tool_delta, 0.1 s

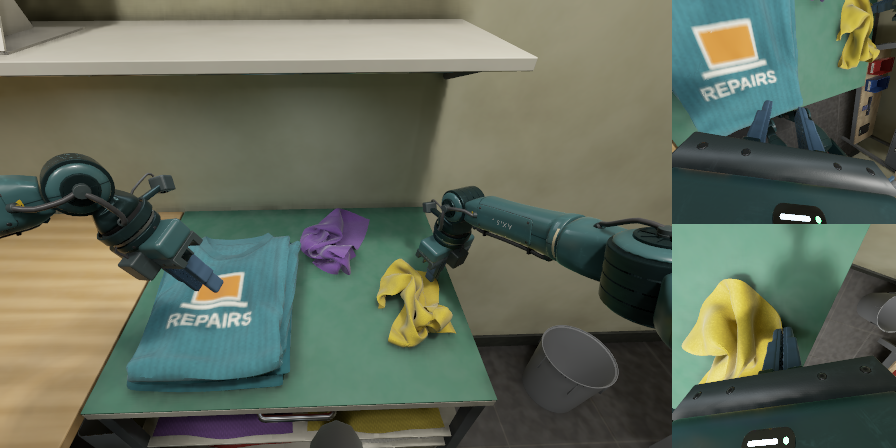R 219 567 498, -7 100 7, 85 2 52, 2. L -200 389 326, 42 91 8, 86 -36 -35, 33. Base. Head 0 40. Camera 1391, 0 64 77, 100 0 0

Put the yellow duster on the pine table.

R496497483500500500498 L500500500 B500500500 E500500
